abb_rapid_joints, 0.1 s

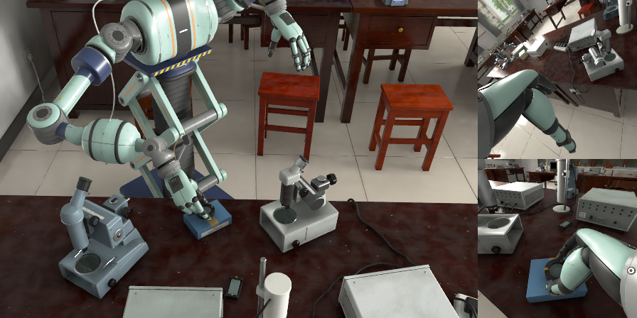R joints 47 67 -55 108 -139 51 -89, 605 -332 52, 29 45 -85, 85 -53 1, 29, tips 16 16 124, 15 77 125, 6 44 63, -10 42 56. L joints 135 29 -108 108 92 -75 78, 515 67 329, 0 0 -100, -100 0 0, 96, tips 15 12 123, 21 -106 124, 4 -106 125, -13 -107 122. Torso joints 330. Camera 1317 -900 975, -55 54 -63, 69 72 1
T_ROB_R: MoveAbsJ [46.8,66.7,-54.6,107.9,-138.5,51.1,-89.3], vmax, fine, tool0;
T_ROB_R: g_MoveTo 29.0;
T_ROB_R: Set_thumb [15.6,16.4,124.2];
T_ROB_R: Set_index [14.8,76.7,125.3];
T_ROB_R: Set_middle [6.0,44.0,63.0];
T_ROB_R: Set_ring [-9.9,42.4,56.0];
T_ROB_L: MoveAbsJ [135.3,29.4,-107.6,108.4,91.9,-74.9,77.6], vmax, fine, tool0;
T_ROB_L: g_MoveTo 96.0;
T_ROB_L: Set_thumb [15.0,12.0,123.1];
T_ROB_L: Set_index [21.1,-105.6,124.2];
T_ROB_L: Set_middle [4.0,-106.2,125.3];
T_ROB_L: Set_ring [-12.6,-106.9,121.5];
Set_torso [330.1];

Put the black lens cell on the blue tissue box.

T_ROB_R: MoveAbsJ [46.2,66.5,-54.7,107.5,-139.2,50.5,-89.0], vmax, fine, tool0;
T_ROB_R: g_MoveTo 14.5;
T_ROB_R: Set_thumb [16.4,28.0,122.4];
T_ROB_R: Set_index [16.1,64.1,123.4];
T_ROB_R: Set_middle [6.0,44.1,62.9];
T_ROB_R: Set_ring [-9.9,41.7,56.7];
